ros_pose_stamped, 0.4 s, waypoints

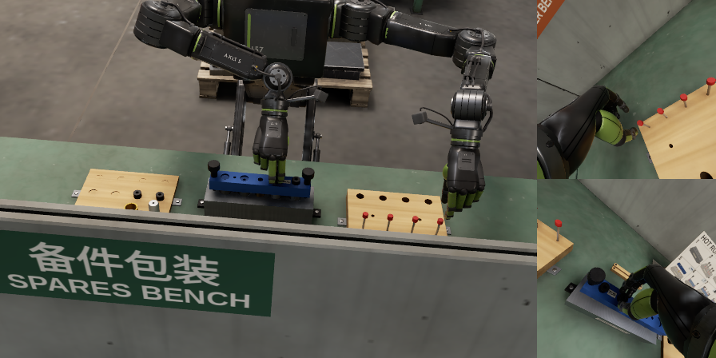R 502 44 921, 1 1 -100, 100 0 1, 12, tips 15 34 125, 24 61 125, 6 61 125, -10 43 56, -21 39 53. L 584 422 945, 1 0 -100, -100 -1 -1, 20, tips 15 -22 125, 15 -72 125, 6 -43 75, -10 -40 66, -22 -39 60. Base. Camera 1545 74 1869, -73 -3 -68, -8 100 4
right_pose: {position: {x: 0.5017, y: 0.0435, z: 0.9212}, orientation: {x: -0.707, y: -0.707, z: -0.007, w: 0.000}}
right_gripper: {position: 0.0123}
right_thumb: {thumb_x: 0.0150, thumb_y: 0.0337, thumb_z: 0.1247}
right_index: {index_x: 0.0240, index_y: 0.0614, index_z: 0.1254}
right_middle: {middle_x: 0.0057, middle_y: 0.0605, middle_z: 0.1251}
right_ring: {ring_x: -0.0100, ring_y: 0.0427, ring_z: 0.0559}
right_little: {little_x: -0.0210, little_y: 0.0394, little_z: 0.0531}
left_pose: {position: {x: 0.5840, y: 0.4221, z: 0.9446}, orientation: {x: -0.709, y: 0.705, z: -0.002, w: 0.004}}
left_gripper: {position: 0.0200}
left_thumb: {thumb_x: 0.0153, thumb_y: -0.0224, thumb_z: 0.1246}
left_index: {index_x: 0.0154, index_y: -0.0715, index_z: 0.1253}
left_middle: {middle_x: 0.0060, middle_y: -0.0432, middle_z: 0.0745}
left_ring: {ring_x: -0.0097, ring_y: -0.0400, ring_z: 0.0664}
left_little: {little_x: -0.0216, little_y: -0.0388, little_z: 0.0598}
base: {forward: 0.0000, left: 0.0000, turn_left: 0.000}

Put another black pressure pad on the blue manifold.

right_pose: {position: {x: 0.5017, y: 0.0435, z: 0.9172}, orientation: {x: -0.707, y: -0.708, z: -0.007, w: -0.001}}
right_gripper: {position: 0.0000}
right_thumb: {thumb_x: 0.0162, thumb_y: 0.0444, thumb_z: 0.1215}
right_index: {index_x: 0.0232, index_y: 0.0575, index_z: 0.1242}
right_middle: {middle_x: 0.0062, middle_y: 0.0559, middle_z: 0.1235}
right_ring: {ring_x: -0.0101, ring_y: 0.0418, ring_z: 0.0565}
right_little: {little_x: -0.0203, little_y: 0.0394, little_z: 0.0535}
left_pose: {position: {x: 0.5835, y: 0.4220, z: 0.9446}, orientation: {x: -0.706, y: 0.709, z: -0.001, w: 0.003}}
left_gripper: {position: 0.0204}
left_thumb: {thumb_x: 0.0154, thumb_y: -0.0222, thumb_z: 0.1246}
left_index: {index_x: 0.0146, index_y: -0.0720, index_z: 0.1255}
left_middle: {middle_x: 0.0059, middle_y: -0.0432, middle_z: 0.0746}
left_ring: {ring_x: -0.0098, ring_y: -0.0403, ring_z: 0.0656}
left_little: {little_x: -0.0208, little_y: -0.0396, little_z: 0.0586}
